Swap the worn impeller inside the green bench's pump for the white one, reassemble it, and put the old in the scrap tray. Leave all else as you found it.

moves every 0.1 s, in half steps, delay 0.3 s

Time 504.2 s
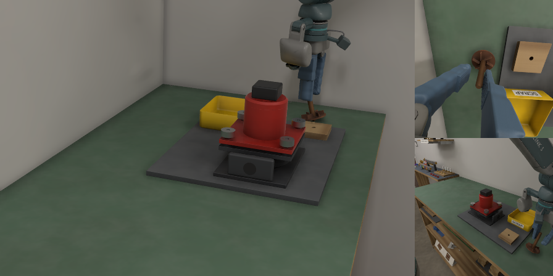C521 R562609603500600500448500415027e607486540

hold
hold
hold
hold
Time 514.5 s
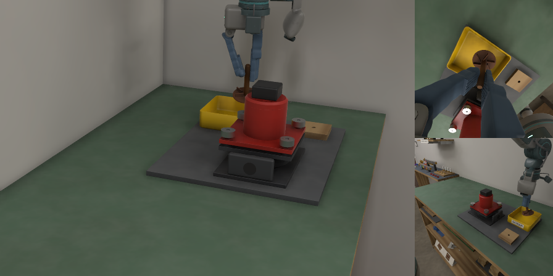C521 R525593583501600500600499495010e591488527

R502496498
hold
hold
hold
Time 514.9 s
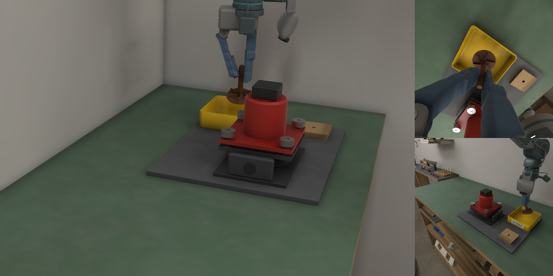C521 R523593582501600500600499495010e590489526

R502496500
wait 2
R502498498
hold
R502506498
R502520498
R502536498
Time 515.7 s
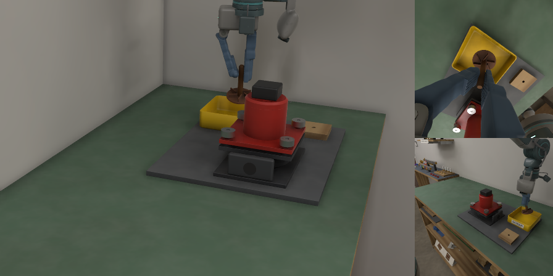C521 R523593582501600500600499495010e590489526

R502546498
R502544498
R502532498
R502516498
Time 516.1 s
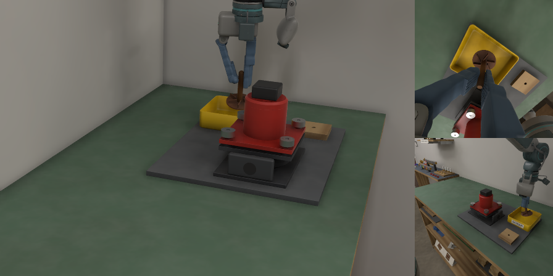C521 R523598582501600500600499495010e589491527

R502504498
hold
hold
R502500498500500500515
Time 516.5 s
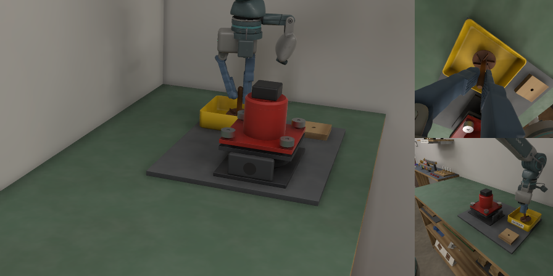C521 R523605582501600500600499495010e587494528

hold
hold
hold
hold
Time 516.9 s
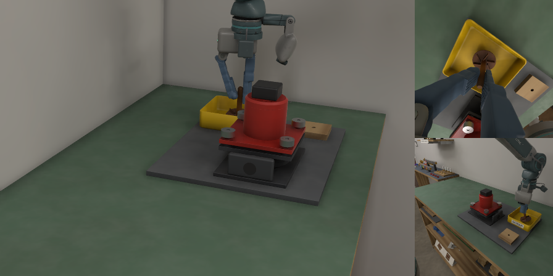C521 R523605582500600500600500495011e587494528

hold
R504494498
R506492498
R506492498
hold
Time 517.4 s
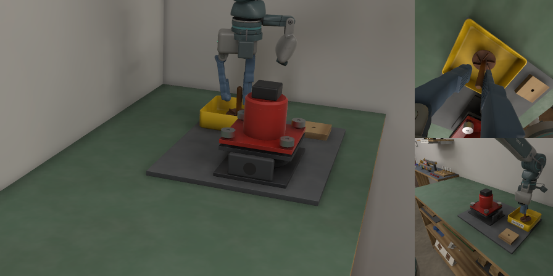C521 R523606582500600500600500495025e587495528

hold
hold
R502480498
R502460498
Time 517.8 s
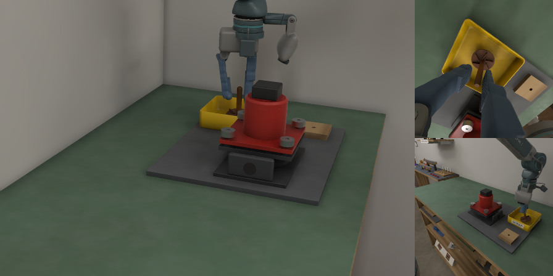C521 R524605582500600500600500495025e588494528

R502442498
R502434498
R500420498
R500406498
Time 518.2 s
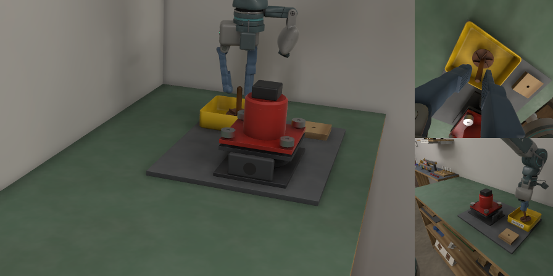C521 R524600582500600500600500495025e588492528

R504398494
R510398490
R524408478
R541420467500500500540
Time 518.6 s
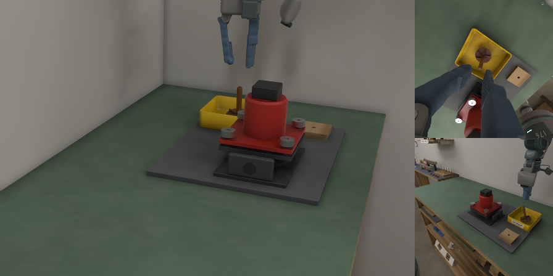C521 R523582582500600500600500495025e592485525

R559434453500500500540
R569448445500500498540
R571458443498500498540
R565462445498500500533
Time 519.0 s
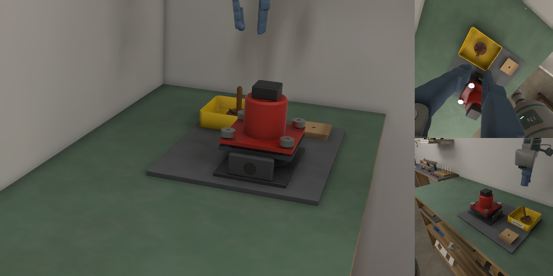C521 R529564577500600501600500495026e599473519

R551470457
R534480471
R516492486
hold
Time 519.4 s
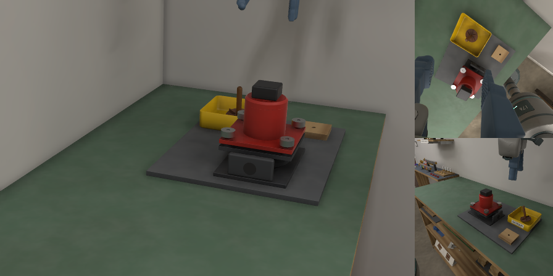C521 R543555565500600500600500495090e611458509

hold
hold
hold
hold
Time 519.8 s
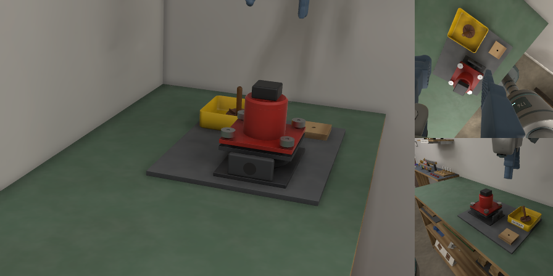C521 R546554563500600500600500495090e615455506

hold
hold
hold
hold
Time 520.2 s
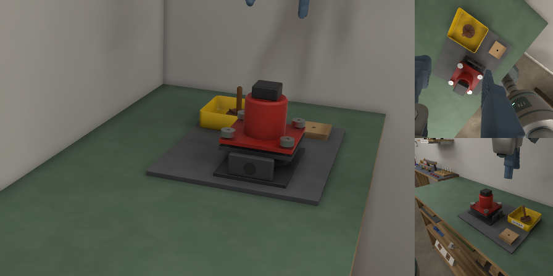C521 R546554563500600500600500495090e615455506

hold
hold
hold
hold
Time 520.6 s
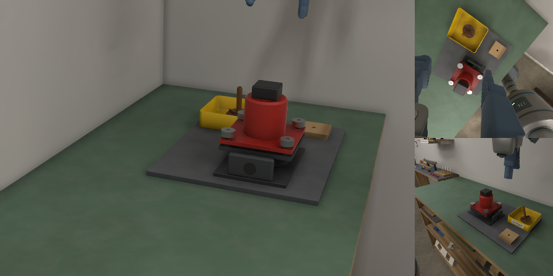C521 R546554563500600500600500495090e615455506

done
